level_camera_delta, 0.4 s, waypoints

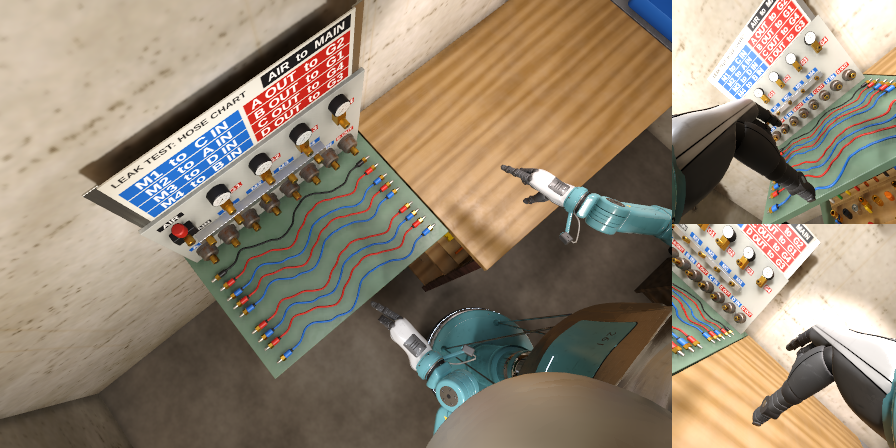R 473 1035 372, -33 88 33, -63 -47 62, 72, tips 15 -12 123, 16 105 124, 6 44 74. L 128 1034 24, -34 88 33, 62 47 -63, 72, tips 15 12 123, 16 -105 124, 6 -44 74. Base. Camera 2104, 0 97 25, 100 0 0

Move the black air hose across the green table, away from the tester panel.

R498501500500500500501t500500500i500500500m500500500 L498501500500500500500t500500500i500500500m500500500 B545543491
